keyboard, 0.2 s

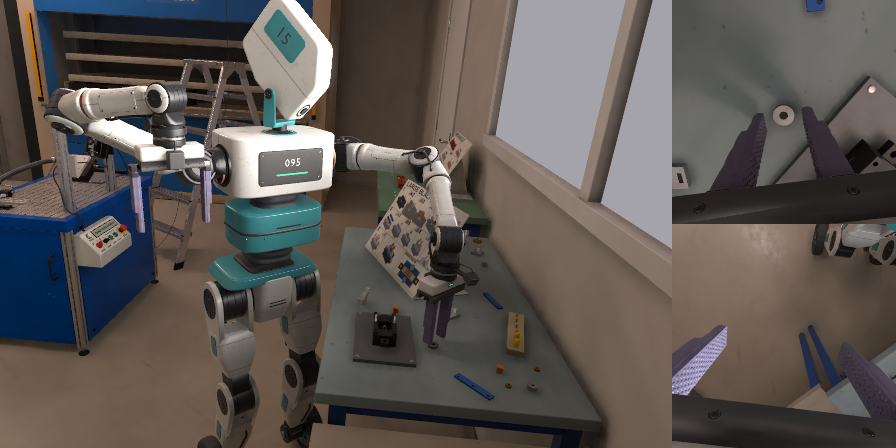R -330 354 960, 0 100 0, 82 0 57, 128. L 284 645 1020, 0 100 0, -76 0 -65, 42. Base. Camera 678, 2 33 94, 100 -6 0

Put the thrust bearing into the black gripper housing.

L> f6 w1
